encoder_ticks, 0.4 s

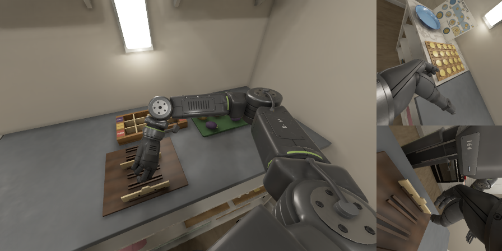R joints 84 47 -87 112 130 -68 -119, 390 -47 962, 19 54 -82, -95 31 -1, 21, tips 13 22 104, 20 56 106, 5 56 105, -8 34 55, -18 33 50. L joints 145 116 -117 87 100 -63 68, 421 606 1056, 69 -68 -25, -50 -70 50, 81, tips 13 10 103, 18 -89 104, 3 -90 105, -11 -90 102, -24 -88 86. Torso joints 681. Base. Head -33 42. Camera 122 -44 1358, 63 -40 -67, -54 -84 0
3006,2582,1053,3320,3525,1280,700,21,13,22,104,20,56,106,5,56,105,-8,34,55,-18,33,50,3701,3373,722,3037,3190,1328,2827,81,13,10,103,18,-89,104,3,-90,105,-11,-90,102,-24,-88,86,681,0,0,2048,1676,2525

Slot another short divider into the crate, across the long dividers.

2974,2570,1038,3335,3521,1267,648,22,13,22,104,20,57,106,5,56,105,-8,34,55,-18,33,49,3700,3373,724,3037,3189,1327,2829,81,13,10,103,18,-89,104,3,-90,105,-11,-90,102,-24,-88,86,680,0,0,2048,1676,2524
